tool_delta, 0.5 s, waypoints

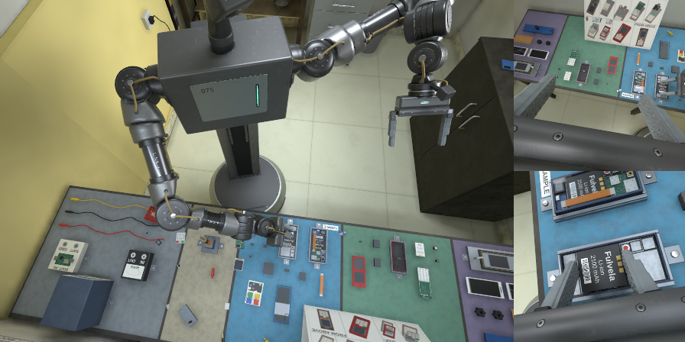R 106 1086 175, 61 79 -9, -15 0 -99, 58. L 416 609 352, 8 70 -71, -97 20 10, 110. Base. Camera 1113, -2 91 40, 100 3 0

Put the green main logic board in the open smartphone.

R505502489499500501505 L500500500 B500500500
